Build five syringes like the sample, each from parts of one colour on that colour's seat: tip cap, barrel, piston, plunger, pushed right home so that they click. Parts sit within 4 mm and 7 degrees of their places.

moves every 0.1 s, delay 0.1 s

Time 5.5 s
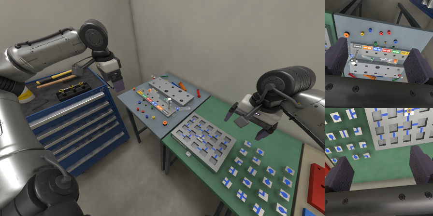C546 R573583306500600500431500572094e591554228 L450569351500600500431500573094e378544318 E546547

hold
R500499500 L500499500
R500495500e500495500 L500495500e500495500
R500490500e500490500 L500490500e500490500
R500486500e500486500 L500486500e500486500
R500483500e500483500 L500482500e500482500
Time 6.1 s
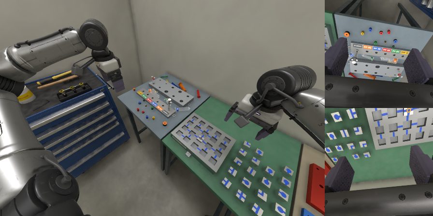C546 R573583306500600500431500572094e591554228 L450569351500600500431500573094e378544318 E546547

R500478500e500479500 L500477500e500478500
R501474500e499476500 L500474501e501475499
R500477500e499478500 L500477501e501477499
R500480500e499480500 L500480500e500480500
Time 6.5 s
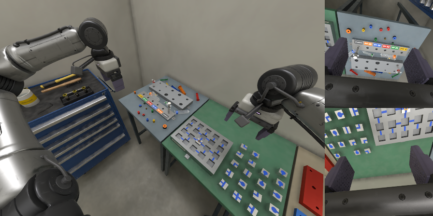C546 R573582306500600500431500572094e591553228 L450567351500600500431500573094e378543318 E546547

R500480500e500480500 L500481499e500481500
R500481500e500481500 L500482500e500482501
R500481500e500481500 L500481500e500481500
R500481500e500481500 L500481500e500480500
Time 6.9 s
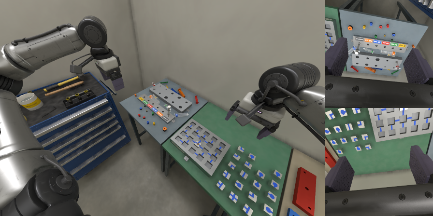C546 R573581306500600500431500572094e590553228 L450567351500600500431500573094e378542318 E546547

R500481500e500481500 L500481500e500481500
R500481500e500481500 L500482500e500482500
R500481500e500482500 L500482500e500482500
R500481500e500481500 L500481500e500481500
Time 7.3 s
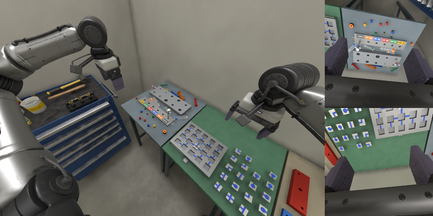C546 R573581306500600500431500572094e590553228 L450567351500600500431500573094e378542318 E546547

R500482500e500481500 L500481500e500481500
R500482500e500481500 L500482500e500481500
R500482500e500481500 L500482500e500481500
R500482500e500482500 L500481500e500482501
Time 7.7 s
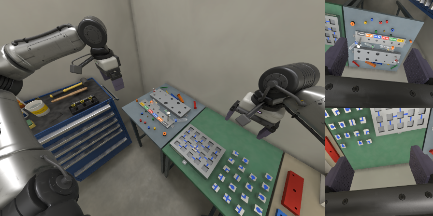C546 R573581306500600500431500572094e590553228 L450567351500600500431500573094e378542318 E546547

R500480500e500481500 L500480500e500481500
R500481500e500481500 L500481500e500481500
R500481500e500481500 L500482500e500481500
R500481500e500481500 L500482500e500481500
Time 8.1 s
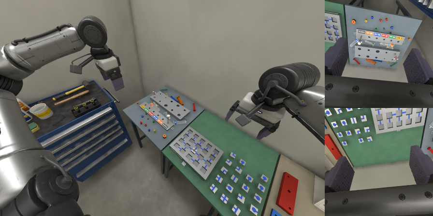C546 R573581306500600500431500572094e590553228 L450567351500600500431500573094e378542318 E546547

R500481500e500481500 L500481500e500481500
R500481500e500481500 L500481500e500481500
R500481500e500481500 L500480500e500481500
R500481500e500481500 L500481500e500481500
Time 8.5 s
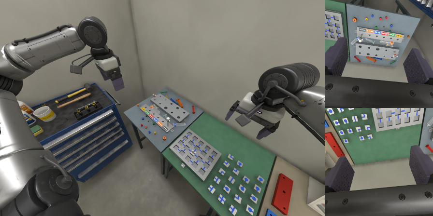C546 R573581306500600500431500572094e590553228 L450567351500600500431500573094e378542318 E546547

R500482500e500481500 L500482500e500481500
R500484500e501483500 L500484500e500483501
R500487500e501485500 L500487500e499487502
R500492500e501490500 L500492500e499492501
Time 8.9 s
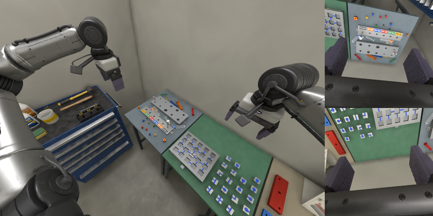C546 R573582306500600500431500572094e591553228 L450567351500600500431500573094e378543318 E546547

hold
hold
hold
hold
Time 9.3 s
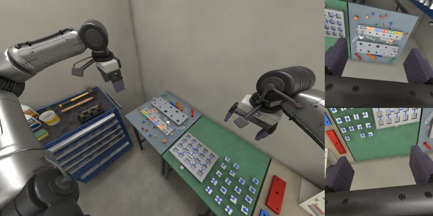C546 R573583306500600500431500572094e591554228 L450569351500600500431500573094e378544318 E546547

hold
hold
B500503505
B500508512
B500514521
